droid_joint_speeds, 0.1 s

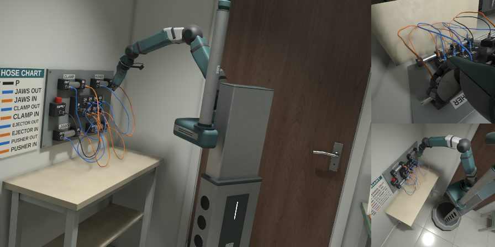R joints -27 30 86 36 -121, 655 265 380, 82 -16 -56, -38 57 -73, 0, tips 18 38 105, 19 52 108, 7 45 62. Torso joints 746. Base. Camera -1251 1144 602, 79 -58 -18, -56 -81 15

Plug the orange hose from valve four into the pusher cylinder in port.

[0.00, 0.00, 0.00, 0.00, 0.00, 1.00, -0.010, -0.100, 0.030, -0.020, 0.110, 0.030, 0.000, -0.010, 0.040, 0.000, 0.000, 0.000, 0.00]
